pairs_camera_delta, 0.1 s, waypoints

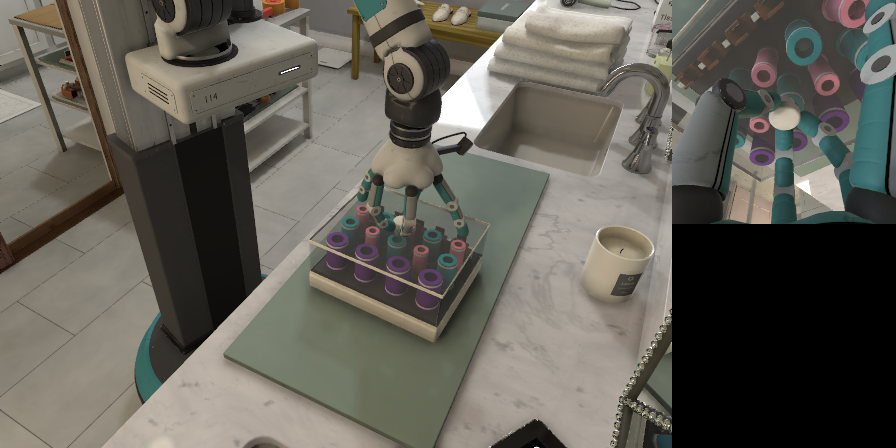R 106 -5 861, 0 79 61, -53 51 -67, 22, tips 0 -18 145, 93 -31 144, 11 16 146, -11 15 145, -89 -29 145. Base. Camera 672, 0 -78 -62

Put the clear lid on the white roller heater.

position x=+0 y=-1 z=+0 rotation rx=+0.0 ry=+0.0 rz=+0.1 grip=-14 thumb thumb_x=+0 thumb_y=+18 thumb_z=-11 index index_x=+0 index_y=+0 index_z=+0 middle middle_x=-11 middle_y=-17 middle_z=-12 ring ring_x=+10 ring_y=-13 ring_z=-9 little little_x=-2 little_y=-1 little_z=+0 | base forward=+1 left=+0 turn_left=+0.0
